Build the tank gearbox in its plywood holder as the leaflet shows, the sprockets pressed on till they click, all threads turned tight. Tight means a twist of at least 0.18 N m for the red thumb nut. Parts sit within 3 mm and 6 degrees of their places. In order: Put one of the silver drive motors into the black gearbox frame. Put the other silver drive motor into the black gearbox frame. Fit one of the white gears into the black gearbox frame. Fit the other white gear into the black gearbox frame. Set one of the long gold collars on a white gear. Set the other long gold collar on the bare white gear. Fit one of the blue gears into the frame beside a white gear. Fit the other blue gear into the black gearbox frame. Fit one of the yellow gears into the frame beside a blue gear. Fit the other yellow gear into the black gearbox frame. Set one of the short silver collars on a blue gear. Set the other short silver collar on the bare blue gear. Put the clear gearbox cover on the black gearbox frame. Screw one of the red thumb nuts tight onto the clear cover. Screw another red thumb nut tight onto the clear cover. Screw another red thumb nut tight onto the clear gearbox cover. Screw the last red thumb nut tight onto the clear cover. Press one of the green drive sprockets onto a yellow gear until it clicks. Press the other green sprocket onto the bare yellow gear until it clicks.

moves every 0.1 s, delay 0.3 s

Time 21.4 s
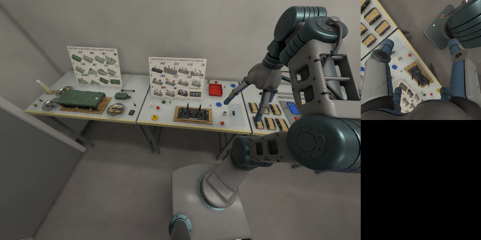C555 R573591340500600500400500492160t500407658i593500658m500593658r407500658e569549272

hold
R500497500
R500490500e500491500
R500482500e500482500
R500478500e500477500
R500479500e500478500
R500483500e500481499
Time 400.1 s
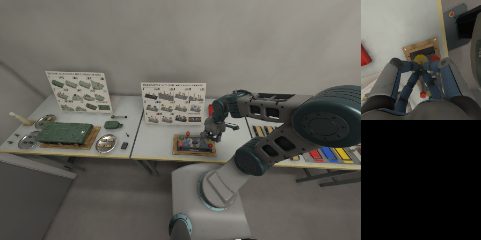C555 R545656332500600500410500457022t500479657i521500657m500520656r479500657e575546285

R499510501
R499511501
R500508500i489499495m500489495r510499496
R500506500
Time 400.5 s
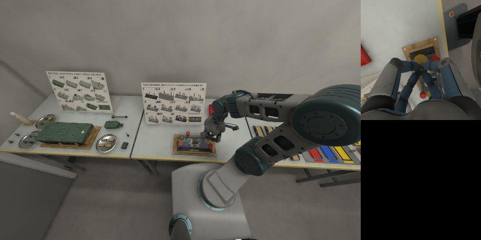C555 R544658332500600500410500457022t500479657i521500657m500520656r479500657e574546286

R500504500
hold
hold
R500500500
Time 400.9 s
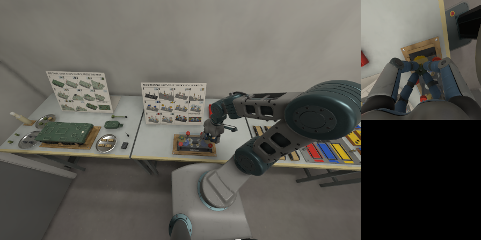C555 R544661333500600500410500457022t500479657i521500657m500520657r479500657e573546289

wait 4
R500500499
hold
hold
hold
R501500500500500501500t500507497i489499495m500490495r510499496
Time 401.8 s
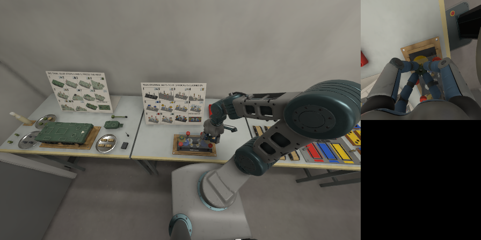C555 R544661332500600500410500457022t500479657i521500657m500520657r479500657e573546289

R502501500502500505500i489499495r510499496
R503502499503500509500i489499495r510499496
R504502498504500511500i489499495r510499495
R503502499504500511500i489499495r510499495
R502502499i489499495r510499495
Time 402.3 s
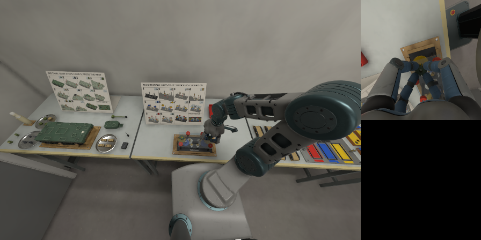C555 R545661332497600501410498457022t500479657i521500657m500520657r479500657e574546287

R501502500i489499495r510499496
R499501501i489499495r510498496
R498501501i489498495r510498496
R497501501i489498495r510498496e499502499
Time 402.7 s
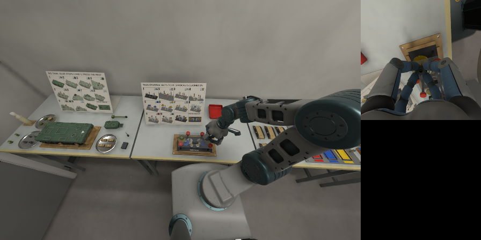C555 R545662332484599505411488456022t500479657i521500657m500520657r479500657e576546283

Ri489498495r510498495e499502499
Ri489498495r510498495
R499501500i489498495r510498495
R498502501499500496500i489498495r510498496
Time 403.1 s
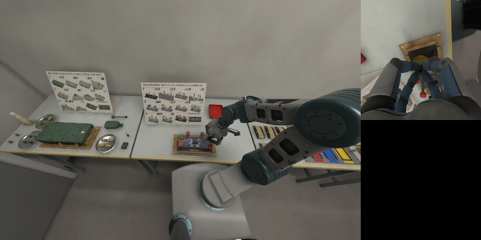C555 R545662332484599505411488456022t500479657i521500657m500520656r479500657e576546283

R498502501497500492500i489498495r510498496
R498502501496500489500i489498495r510498496e487505508
R498502500496500489500i489498495r510498496
R499502498498500493500i489498495r510498496
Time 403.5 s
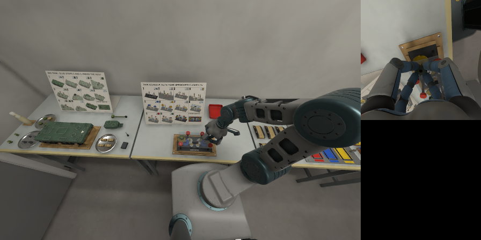C555 R544662333488599504410491456022t500479657i521500657m500520656r479500657e575546286

R499502501499500497500i489498495r510498495
R500501501i489498495r510498495
Ri489498495r510498495
R500501500i489498495r510498495
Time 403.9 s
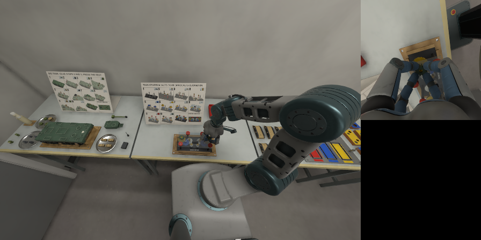C555 R544664332500600500410500457022t500479657i521500657m500520656r479500657e571548288

Ri489498495m500490496r510498496
Ri489498495r510498496
Rt500503499i494499498m500495498r505499498
Rt500499500i501500500m500500499r500500499
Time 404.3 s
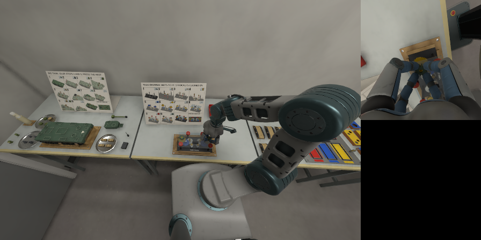C555 R544664332500600500410500457022t500479657i521500657m500520657r479500657e571548288

Rt500498500i502500500m500502500r498500500
Rt500496500i504500500m500504500r496500500
hold
hold
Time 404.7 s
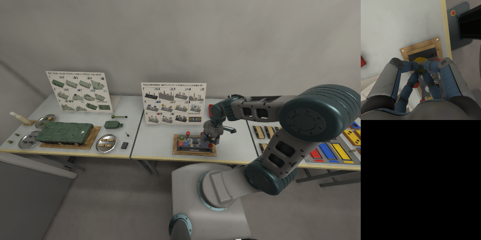C555 R544664332500600500410500457024t500478657i522500657m500521657r478500657e571548288

Rt500498500m500502500r498500500
Ri501500500m500502500
R500496500
R500490500t500499500r499500500
R500488500t500504500i496500500m500496500r504500500
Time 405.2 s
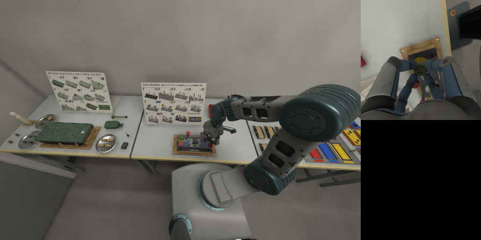C555 R544664332500600500410500457032t500474657i526500657m500525657r474500657e571548288

hold
hold
Rt500504500i496500500m500496500r504500500
Rt500504500i496500500m500496500r504500500
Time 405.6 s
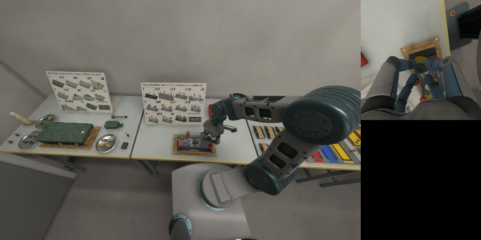C555 R544661332500600500410500457030t500475657i525500657m500525657r475500657e572548286

Rt500504500i496500500r504500500
Rt500504500i496500500m500496500r504500500
Rt500504500i496500500m500496500r504500500
Rt500504500i496500500r504500500
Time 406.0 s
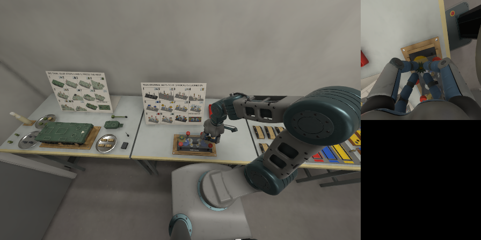C555 R544661332500600500410500457020t500480657i520500657m500520657r480500657e572548286

Rt500504500i496500500m500496500r504500500
Rt500504500i496500500m500496500r504500500
Rt500504500i496500500m500496500r504500500
Rt500505500i496500500m500496500r504500500
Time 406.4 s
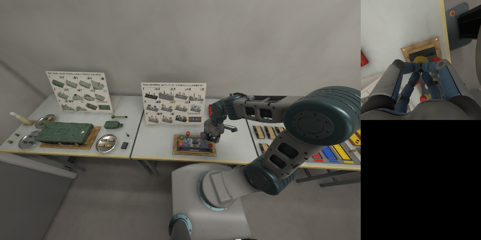C555 R544661332500600500410500457012t500485657i516500657m500516657r484500657e572548286

Rt500505500i495500500m500496500r505500500
Rt500506500i495500500m500495500r505500500
Ri494500499m500495500r506500499
R500502500i493500499m500494500r506500499
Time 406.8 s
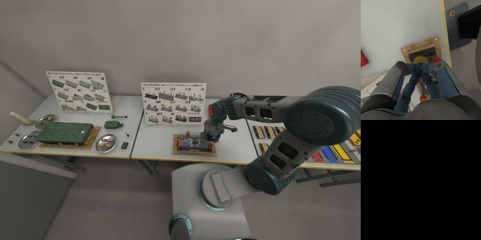C555 R544661332500600500410500457004t500489658i512500658m500512657r488500658e572548286

R500505500t500507496i491500496m500493496r509500496
R500508500t500508496i489500495m500491495r511500495
R500513500t500510495i486500493m500488493r514500493
R500515500t500512494i483500491m500484492r517500491
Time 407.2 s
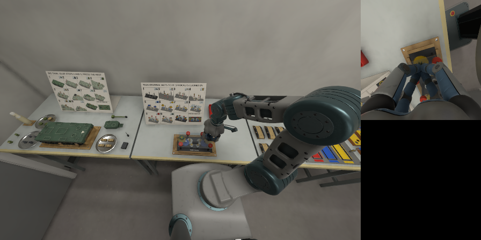C555 R544661333500600500410500457002t500490660i512500660m500511660r488500660e572548286

R500517500
R500518500m500485492
hold
hold
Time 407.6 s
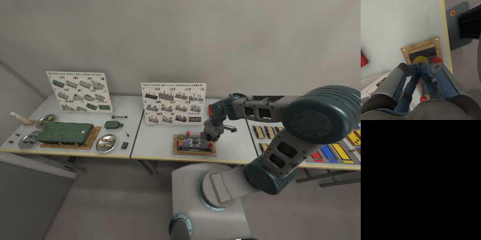C555 R544661333500600500410500457000t500491659i511500659m500510659r489500659e572548288

R500509500
R500501500i484500491r516500491
R500500500t500505496i491500494m500493494r509500494
R500500499t500492498i506500497m500507497r495500497
Rt500483499i515500499m500516499r485500499
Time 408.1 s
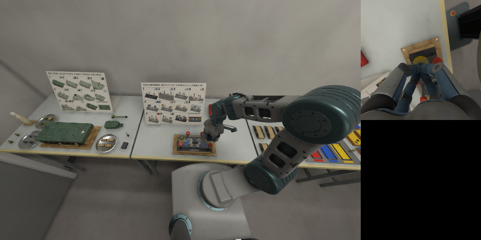C555 R544661333500600500410500457000t500491659i511500659m500510659r489500659e572548287

Rt500484499i515500499m500516500r485500499
Rt500489500
Ri506500500r494500500
Rm500502500
